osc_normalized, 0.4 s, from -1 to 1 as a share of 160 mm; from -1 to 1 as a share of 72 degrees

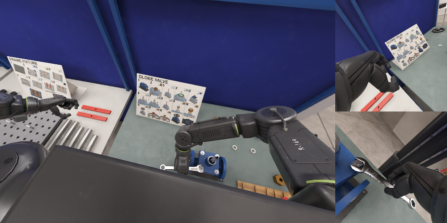R 202 -41 138, -6 0 -100, -98 -16 6, 12, tips 12 26 104, 19 51 105, 5 51 105, -8 36 47, -18 35 42. L 301 482 319, 0 -40 -92, -93 33 -14, 15, tips 14 -20 90, 14 -59 92, 6 -36 62, -8 -34 55, -18 -33 50. Base. Head 13 59. Camera 118 17 795, 50 11 -86, 22 -98 0

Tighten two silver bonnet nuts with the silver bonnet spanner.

[0.062, 0.007, -0.003, -0.002, 0.001, -0.087, 0.99, 0.000, 0.000, 0.000, 0.000, 0.000, 0.000, 0.000, 0.000, 0.000, 0.000, 0.000, 0.000, 0.000, 0.000, 0.000, 0.000, 0.000, 0.000, 0.000, 0.000, 0.000, 0.63, 0.000, 0.000, 0.000, 0.000, 0.000, 0.000, 0.000, 0.000, 0.000, 0.000, 0.000, 0.000, 0.000, 0.000, 0.000, 0.000, 0.000, 0.000, 0.000, 0.000]
